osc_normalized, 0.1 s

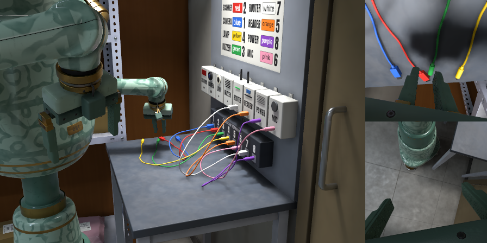R 358 -232 1165, -24 26 -93, 39 91 16, 110. L 88 587 895, -11 34 -93, -96 -29 1, 23. Base. Camera 766 -740 1394, -38 88 -30, 92 39 -2

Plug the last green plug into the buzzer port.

[0.000, 0.000, 0.000, 0.000, 0.000, 0.000, -1.00, -0.035, 0.042, -0.057, 0.014, -0.005, 0.024, 0.58, 0.000, 0.000, 0.000]
